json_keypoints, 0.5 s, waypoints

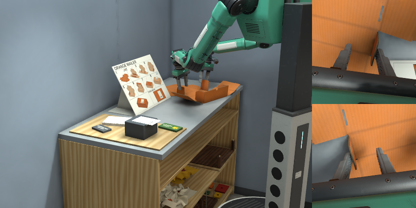R 686 -120 71, -3 21 -98, -15 97 21, 50. L 657 73 71, 2 -20 -98, -14 97 -21, 50. Base. Camera -1298 1627 730, 79 -54 -30, -57 -82 0
{"right": {"points": [689.0, -145.1, 188.6, 690.9, -153.6, 63.9, 680.6, -86.1, 78.8]}, "left": {"points": [654.2, 98.0, 188.1, 651.7, 107.3, 63.4, 661.5, 39.4, 77.8]}, "base": [0.0, 0.0, 0.000]}

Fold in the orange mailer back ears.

{"right": {"points": [695.9, -142.3, 184.1, 693.8, -143.6, 62.8, 688.5, -108.4, 67.9]}, "left": {"points": [660.9, 94.6, 183.5, 656.6, 102.9, 61.3, 663.4, 53.7, 68.0]}, "base": [0.1, 0.0, 0.000]}
